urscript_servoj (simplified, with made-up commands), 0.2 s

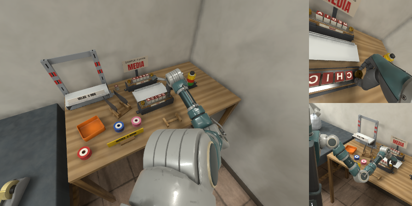R joints -28 35 64 96 24 -78 32, 186 -702 876, 1 2 -100, 20 -98 -1, 13, tips 15 27 124, 16 67 125, 7 45 63, -10 42 56, -22 41 51. Torso joints 723. Base. Head -72 47. Camera 76 -82 1445, 22 -65 -73, -95 -32 0
servoj([-0.4945, 0.6120, 1.1202, 1.6825, 0.4230, -1.3584, 0.5645])
rq_move(219)
set_thumb([0.015, 0.027, 0.124])
set_index([0.016, 0.067, 0.125])
set_middle([0.007, 0.045, 0.063])
set_ring([-0.010, 0.042, 0.056])
set_little([-0.022, 0.041, 0.051])
set_torso([0.723])
set_base([0.000, 0.000, 0.0000])
set_head([-1.2487, 0.8126])

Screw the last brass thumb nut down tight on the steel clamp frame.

servoj([-0.6170, 0.6373, 1.1964, 1.5956, 0.8234, -1.1860, 0.0466])
rq_move(222)
set_thumb([0.015, 0.028, 0.124])
set_index([0.016, 0.065, 0.125])
set_middle([0.007, 0.044, 0.064])
set_ring([-0.009, 0.042, 0.057])
set_little([-0.021, 0.041, 0.051])
set_base([0.000, 0.000, 0.0002])
set_head([-1.2471, 0.8130])
